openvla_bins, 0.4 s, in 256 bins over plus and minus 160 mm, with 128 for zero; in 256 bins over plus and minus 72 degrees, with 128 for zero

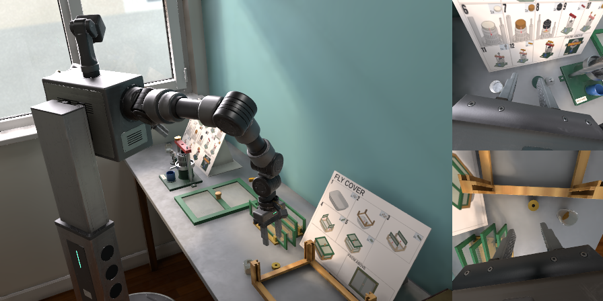R 157 297 1518, 12 92 37, -75 33 -57, 52. L -317 -92 2344, 72 63 28, -1 41 -91, 40. Base. Camera 1002, -7 -91 -41

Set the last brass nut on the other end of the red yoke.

130 156 114 133 145 139 120 128 128 128 128 128 128 93 128 128 128
